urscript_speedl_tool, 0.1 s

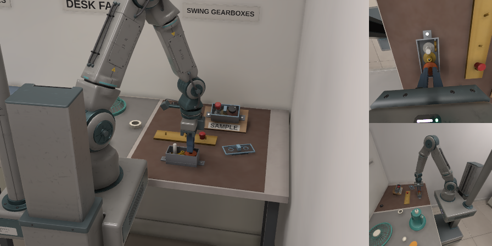R 23 796 1288, 0 100 1, 20 -1 98, 10. Base. Camera 856, 0 48 88, 100 0 0

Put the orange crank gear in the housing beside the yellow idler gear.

speedl(in_tool([-0.004, 0.000, 0.016, 0.00, 0.00, 0.00]), a=5)
rq_move(255)
set_base([0.000, 0.000, 0.00])
